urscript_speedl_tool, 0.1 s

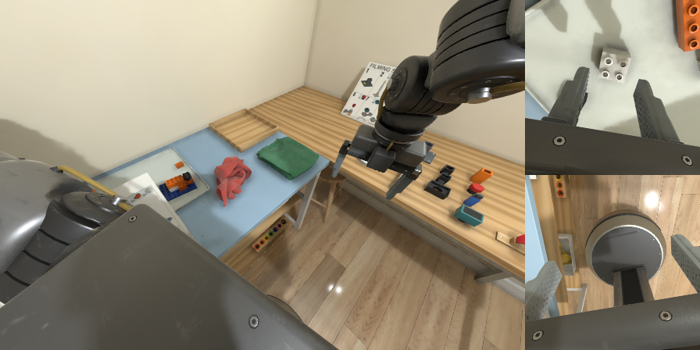R 229 308 257, 0 100 0, 84 0 -54, 110. L -731 508 312, 1 100 0, 100 -1 5, 46. Base. Camera 571, 0 74 67, 100 0 0

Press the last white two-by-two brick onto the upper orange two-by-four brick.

speedl(in_tool([0.000, 0.000, 0.000, 0.00, 0.00, 0.00]), a=5) # right
rq_move(0) # right
speedl(in_tool([0.000, 0.000, 0.000, 0.00, 0.00, 0.00]), a=5) # left
rq_move(149) # left
set_base([0.000, 0.000, 0.00])
